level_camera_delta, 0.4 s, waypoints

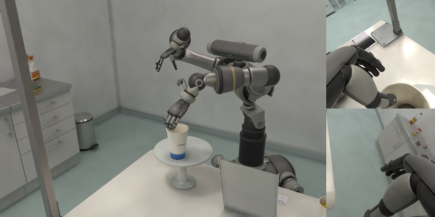R 5 457 1650, 0 100 0, -98 0 -21, 81, tips 13 -10 103, 18 89 104, 3 90 105, -11 90 102, -24 88 86. L 16 562 1195, -19 94 29, 68 -9 73, 42, tips 13 -12 104, 18 -67 105, 3 -67 105, -10 -67 102, -23 -69 92. Camera 930, -1 38 92, 100 4 0

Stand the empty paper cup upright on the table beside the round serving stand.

R500500500 L494504498501498501501t500500500i500501500m500500500r500501500l500500500
